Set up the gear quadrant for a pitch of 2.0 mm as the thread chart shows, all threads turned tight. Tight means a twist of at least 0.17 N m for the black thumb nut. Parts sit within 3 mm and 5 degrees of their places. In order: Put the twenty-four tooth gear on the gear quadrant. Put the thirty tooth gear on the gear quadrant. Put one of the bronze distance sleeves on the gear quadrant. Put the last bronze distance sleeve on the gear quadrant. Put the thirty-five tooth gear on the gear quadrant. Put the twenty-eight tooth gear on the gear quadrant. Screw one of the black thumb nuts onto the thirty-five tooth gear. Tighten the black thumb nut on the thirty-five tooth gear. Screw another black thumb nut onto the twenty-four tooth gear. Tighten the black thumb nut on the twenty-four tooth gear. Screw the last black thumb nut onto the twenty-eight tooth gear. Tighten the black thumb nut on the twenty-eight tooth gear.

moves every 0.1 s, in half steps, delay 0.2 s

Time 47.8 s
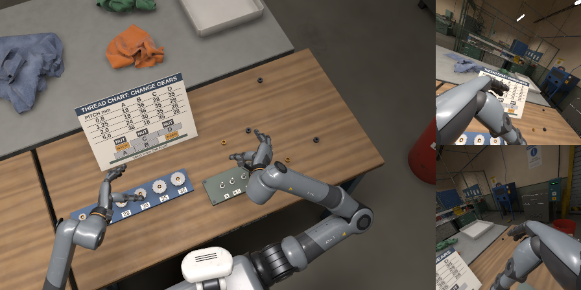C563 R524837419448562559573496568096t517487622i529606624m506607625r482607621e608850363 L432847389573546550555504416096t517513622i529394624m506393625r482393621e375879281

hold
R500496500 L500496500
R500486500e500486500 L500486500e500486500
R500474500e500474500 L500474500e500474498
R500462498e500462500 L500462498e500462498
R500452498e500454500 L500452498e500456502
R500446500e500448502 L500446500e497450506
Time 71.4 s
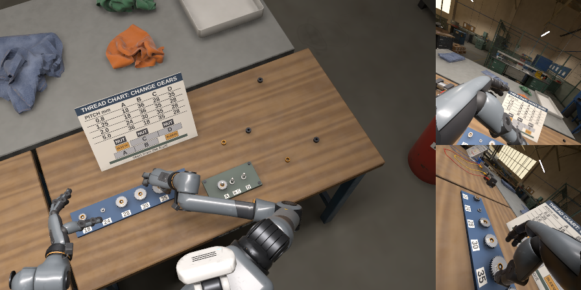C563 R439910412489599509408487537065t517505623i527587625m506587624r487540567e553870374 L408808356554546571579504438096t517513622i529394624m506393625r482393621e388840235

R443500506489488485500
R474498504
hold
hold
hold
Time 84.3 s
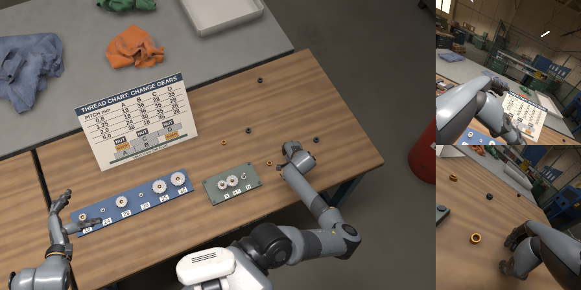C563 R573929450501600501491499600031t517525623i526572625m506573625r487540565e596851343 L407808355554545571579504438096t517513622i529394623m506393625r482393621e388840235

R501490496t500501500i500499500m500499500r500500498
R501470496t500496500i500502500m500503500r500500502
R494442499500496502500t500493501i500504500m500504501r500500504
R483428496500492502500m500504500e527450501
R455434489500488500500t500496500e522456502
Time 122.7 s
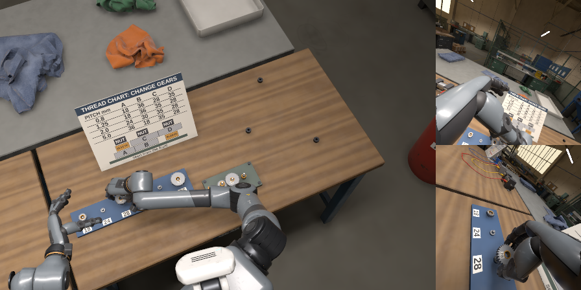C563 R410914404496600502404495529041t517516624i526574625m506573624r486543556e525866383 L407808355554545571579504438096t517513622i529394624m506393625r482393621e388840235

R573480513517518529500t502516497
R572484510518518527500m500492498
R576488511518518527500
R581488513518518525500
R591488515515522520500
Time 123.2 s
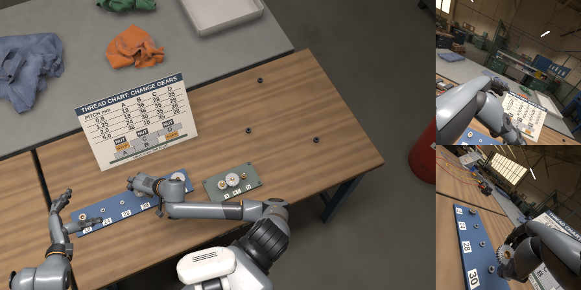C563 R429907408473594519415467542040t517517624i526574625m506573624r486543556e551873370 L408808356554545571578504438096t517513622i529394624m506393625r482393621e388840235

R600490519511524513500e561504406
R604492522505524505500
R602494522500524502500
R602496522498526500500
R604498522499526498500
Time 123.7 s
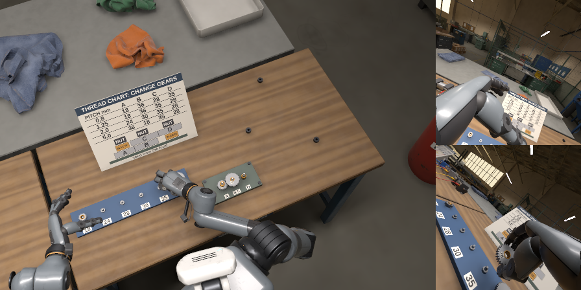C563 R457903414465586536432450554040t517516624i526574625m506572624r486543556e572874343 L408808355554545571578504438096t517513622i529394624m506393625r482393621e388840235

R604500522499526498500
R602502520499526498500
R602504522492526492500e535474470
R597506523485526488500e543464501
R589508523477522486500
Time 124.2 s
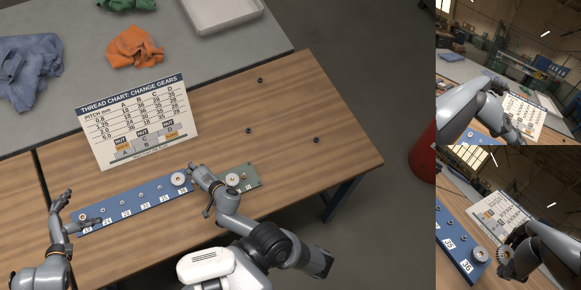C563 R482903420474587541445452568040t517516624i526574625m506572624r486543556e579870330 L408808355554545571578504438096t517513622i529394624m506393625r482393621e388840235

R581508521472520487500
R574508519470520488500
R574510519470520488500
R574512519469518490500
R578514520469518490500
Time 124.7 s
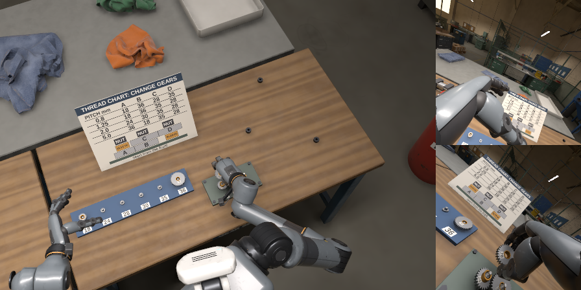C563 R506906425491597525456474586040t517516624i526574625m506572624r486543556e591859335 L408808356554546571579504438096t517513622i529394624m506393625r482393621e388840235

R574516519475518494500
R562516514482516497500
R537512507490510498500
hold
R500498500
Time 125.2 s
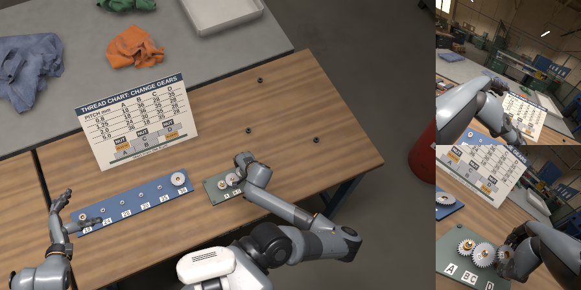C563 R527910429499600500471500596040t517516624i526574625m506572624r486543556e597850341 L408808356554546571579504438096t517513622i529394624m506393625r482393621e388840235

hold
R500500500
R500508502500502500500
R501514502
R502516500e498502501
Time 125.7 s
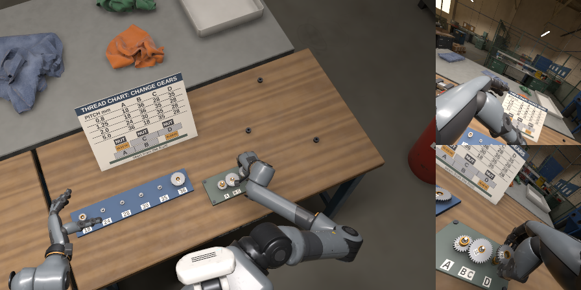C563 R527911429500600500472500596040t517516624i526574625m506572624r486543556e596850341 L407808355554546571579504438096t517513622i529394624m506393625r482393621e388840235

R500516500e500502502
R498514500e498506500
R500516500t500516497m500494498e497508497
R500520500e495508497
R500524498e492510498
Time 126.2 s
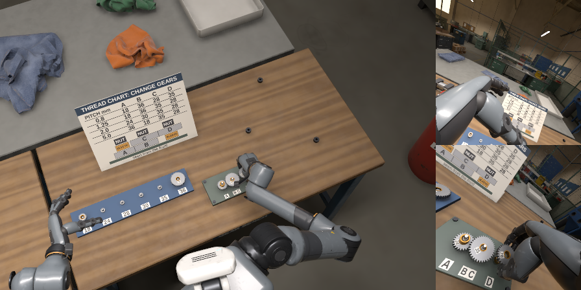C563 R527915430500600500473500596040t517516624i526574625m506572624r486543556e596852341 L407808355554546571579504438096t517513622i529394624m506393625r482393621e388840235

R500522500e495510497
R500518500e494508499
R500510498e499504498
Re500500498
hold
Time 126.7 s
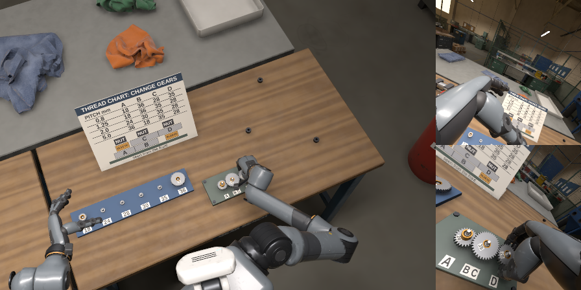C563 R527921430500600500473500596040t516517623i526574625m506573624r486543556e594854341 L407808355554546571579504438096t517513622i529394624m506393625r482393621e388840235

hold
R502502499
R502504499t503516498m500492498
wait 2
R500506500t501512498i500493499m500494499
Rt500504500i500498500m500498500
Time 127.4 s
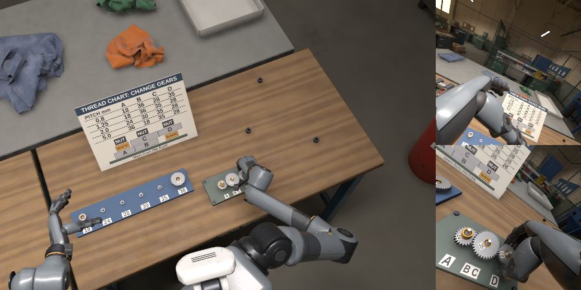C563 R528921430500600500473500596040t517517624i526574624m506573624r486543556e594854341 L407808355554546571579504438096t517513622i529394624m506393625r482393621e388840235

R500504498t500499500i500501500m500501500
Rt500499500i500501500m500501500
Rt500498500i500502500m500502500
Rt500498500i500502500m500502500
R500498500t500495500i500505500m500507500r500499502
Ri500505500r500499505
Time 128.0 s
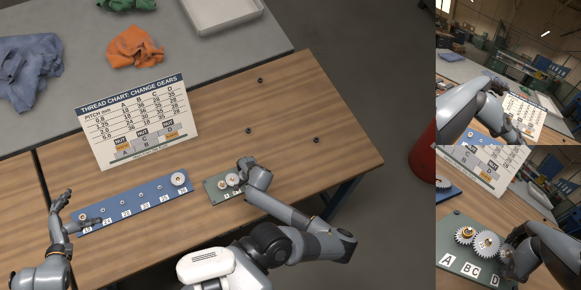C563 R528922429500600500473500596044t517515624i526577625m506575625r486543556e594854340 L407808356554546571579504438096t517513622i529394623m506393625r482393621e388840235

Rt500497500r500499505
Rr500499505
Rr500499505
Rr500499504
R500496500r500499503
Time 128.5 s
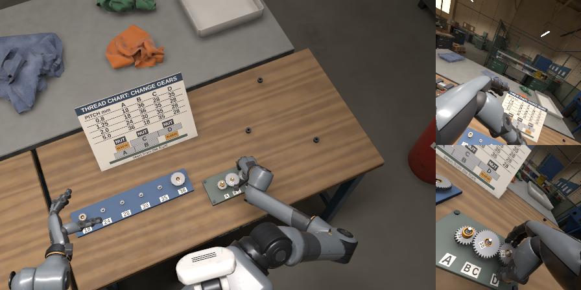C563 R528922429500600500473500596055t516511624i527582625m506582625r487542562e594854340 L407808355554546571579504438096t517513622i529394623m506393625r482393621e388840235

R500480500
R500460498
R507440489500498500500
R512430476500494500500
R530452448500488500500
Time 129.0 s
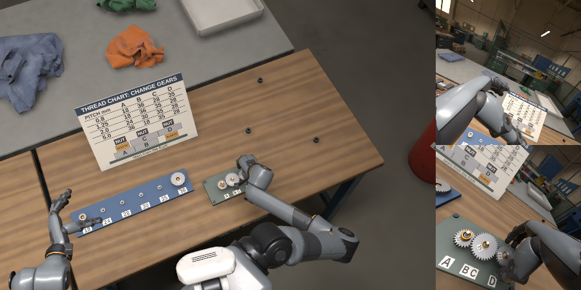C563 R528915429500600500473500596055t516510624i527582625m506582625r487540566e597851340 L407808356554546571579504438096t517513622i529394623m506393625r482393621e388840235

R545486423500484500500
R547508421500484500500
R539516438500486500500
R523512467
R507506489498498501500
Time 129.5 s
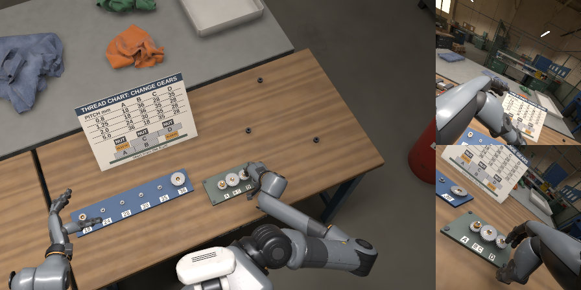C563 R537908413500600501461499592055t516510624i527582625m506582625r487540566e604837323 L408808355554545571578504438096t517513622i529394624m506393625r482393621e388840235

hold
hold
B500500499
B499500496
B498500489
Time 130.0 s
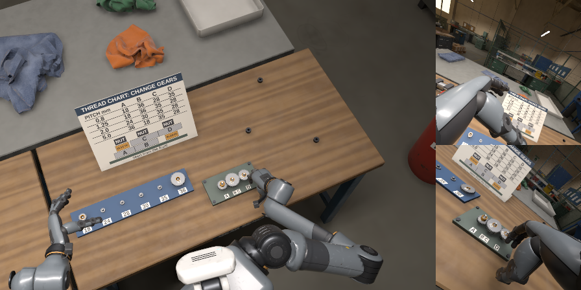C563 R539910411499600500459500591055t516510624i527582625m506582625r487540566e604836322 L407808356554546571579504438096t517513622i529394624m506393625r482393621e388840235

B496500480
R504500501 B495500471
L504500501 B493500463
B492500456
B491500450
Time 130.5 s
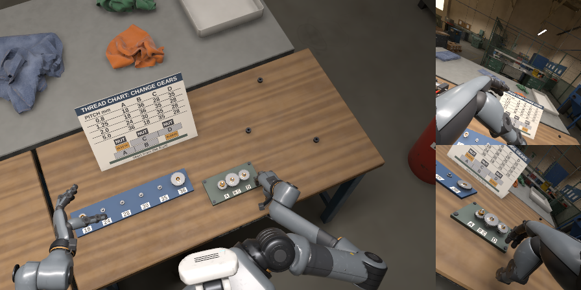C563 R546910408500600500464500593055t516510624i527582625m506582625r487540566e607835316 L412808359557545568575504434096t517513622i529394623m506393625r482393621e387840240

R500500498 B490501444
B488501438
R502500498 L502498500 B487501433
B486501429
B486501425
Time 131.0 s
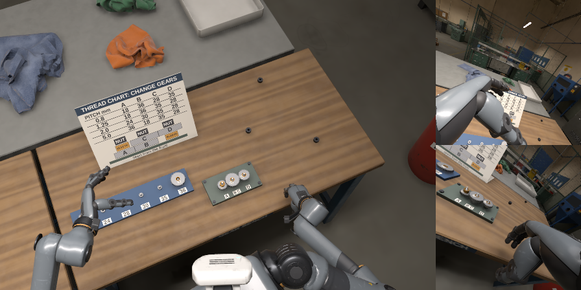C563 R577910391499600500485500599055t516510624i527582625m506582625r487540566e617835285 L435808373571546554559504419096t517513622i529394623m506393625r482393621e384840265

L500500500 B485501421
B484501419
B484501417
B484501415
B484501415
